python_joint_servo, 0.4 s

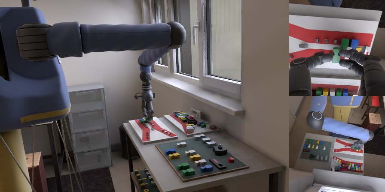R joints 91 7 -109 98 -72 -2 99, 662 115 64, -1 0 -100, 15 99 0, 16, tips 0 -22 159, 15 15 160, -15 18 160. Torso joints 740. Camera 60 -1309 537, 37 90 -21, 92 -39 -7
arm.servo_j([1.580, 0.131, -1.899, 1.714, -1.259, -0.033, 1.723])
arm.gripper.move(0.016)
arm.move_thumb(0.000, -0.022, 0.159)
arm.move_index(0.015, 0.015, 0.160)
arm.move_middle(-0.015, 0.018, 0.160)
torso.move(0.740)

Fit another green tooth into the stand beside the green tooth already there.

arm.servo_j([1.577, 0.119, -1.895, 1.702, -1.257, -0.038, 1.724])
arm.gripper.move(0.001)
arm.move_thumb(0.000, -0.016, 0.156)
arm.move_index(0.015, 0.010, 0.158)
arm.move_middle(-0.015, 0.013, 0.158)
